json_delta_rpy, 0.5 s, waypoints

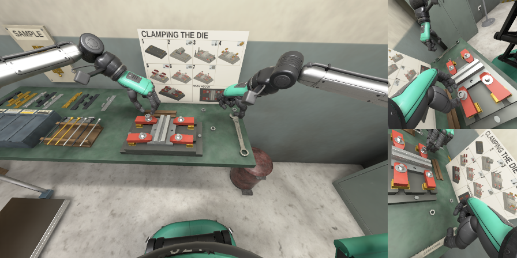R 488 -177 101, 5 -8 -100, 79 61 -1, 20, tips 17 22 106, 17 70 107, 6 44 74, -10 40 66, -22 39 60. L 522 125 104, 0 -1 -100, 12 99 -1, 21, tips 16 -27 125, 24 -64 126, 7 -61 125, -10 -42 56, -22 -41 51. Base. Camera 143 -7 427, 64 -7 -76, -9 -100 1

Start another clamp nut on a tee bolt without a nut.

{"right": {"position": {"x": 106.2, "y": -65.9, "z": -40.6}, "rotation": {"roll": -5.6, "pitch": -5.1, "yaw": 38.9}, "grip": 0.19, "thumb": {"thumb_x": 1.0, "thumb_y": 1.5, "thumb_z": 0.5}, "index": {"index_x": 0.2, "index_y": 0.5, "index_z": 0.6}, "middle": {"middle_x": 0.0, "middle_y": -1.0, "middle_z": -0.3}, "ring": {"ring_x": 0.0, "ring_y": -0.1, "ring_z": 0.0}, "little": {"little_x": 0.3, "little_y": 0.0, "little_z": 0.4}}, "left": {"position": {"x": 33.2, "y": -24.0, "z": 27.6}, "rotation": {"roll": 0.4, "pitch": -0.4, "yaw": 0.0}, "grip": 0.32, "thumb": {"thumb_x": -1.0, "thumb_y": 3.1, "thumb_z": -1.0}, "index": {"index_x": 0.0, "index_y": -5.7, "index_z": -1.0}, "middle": {"middle_x": 0.0, "middle_y": -8.6, "middle_z": 0.0}, "ring": {"ring_x": 0.1, "ring_y": 1.6, "ring_z": 8.6}, "little": {"little_x": 0.1, "little_y": 1.8, "little_z": 5.3}}, "base": {"forward": -0.1, "left": 0.0, "turn_left": 0.0}}
